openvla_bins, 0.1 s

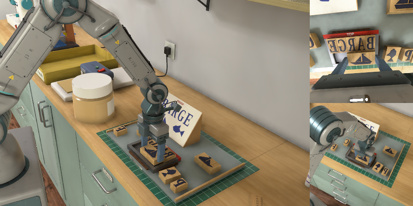R -9 158 1030, -3 88 47, 57 40 -71, 82. Base. Camera 1561, 2 -88 -47

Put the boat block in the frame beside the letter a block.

128 130 129 128 128 128 174 128 128 128
